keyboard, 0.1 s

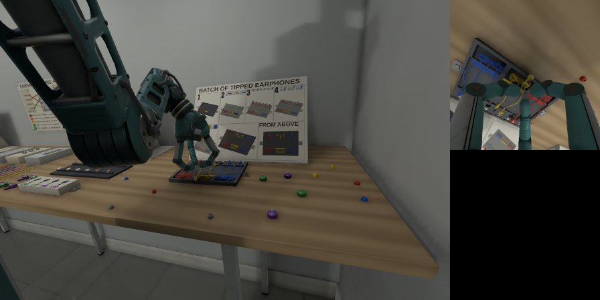R -101 210 535, -1 100 6, -98 -2 18, 19, tips 0 -17 137, 15 9 137, -16 9 137. Base. Camera 255, -3 30 95, 100 10 0

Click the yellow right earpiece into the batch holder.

> x1
